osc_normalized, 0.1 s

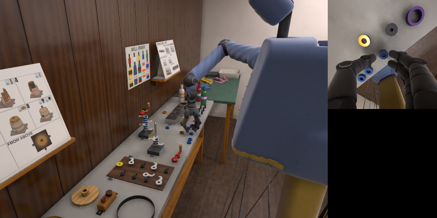R 545 -300 45, -1 -2 -100, -59 -81 2, 32, tips 0 -28 177, 15 26 178, -15 26 178. Base. Camera 10 971 736, 48 -80 -36, -86 -51 -1

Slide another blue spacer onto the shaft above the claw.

[-0.004, -0.001, -0.033, 0.006, -0.004, -0.014, 0.58, 0.000, 0.000, 0.000, 0.000, 0.000, 0.000, 0.000, 0.000, 0.000, 0.000, 0.000, 0.000]
